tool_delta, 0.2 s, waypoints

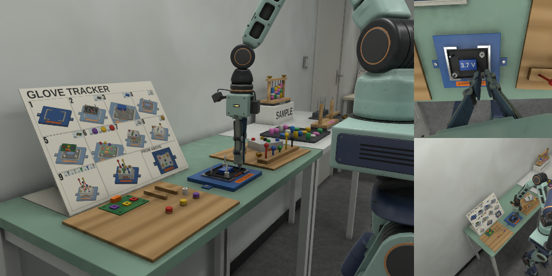R 96 268 966, 0 100 0, 36 0 93, 12. Base. Camera 1147, 0 22 98, 100 -1 0

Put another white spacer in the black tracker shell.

R500500505500500500488 B500500500
